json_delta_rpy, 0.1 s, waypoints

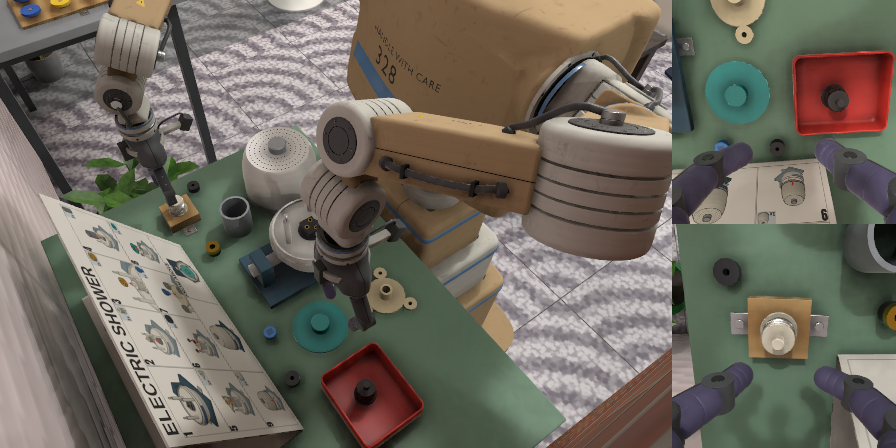R 479 -218 98, 0 0 -100, 0 100 0, 40, tips 0 -29 146, 0 28 147. L 370 201 186, 0 1 -100, 0 100 1, 40, tips 0 28 146, 0 -28 147. Base. Camera 565 477 831, -33 -49 -80, -83 56 0

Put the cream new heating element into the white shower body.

{"right": {"position": {"x": -4.8, "y": -1.1, "z": -8.9}, "rotation": {"roll": 0.0, "pitch": 0.1, "yaw": 0.1}, "thumb": {"thumb_x": 0.0, "thumb_y": 0.6, "thumb_z": -0.1}, "index": {"index_x": 0.0, "index_y": 0.0, "index_z": -0.1}}, "left": {"position": {"x": 0.4, "y": 0.0, "z": 0.1}, "rotation": {"roll": -0.1, "pitch": -0.2, "yaw": 0.7}, "grip": 0.23, "thumb": {"thumb_x": 0.0, "thumb_y": -6.5, "thumb_z": -1.0}, "index": {"index_x": 0.0, "index_y": 10.5, "index_z": -2.5}}, "base": {"forward": 0.4, "left": 0.0, "turn_left": 0.0}}
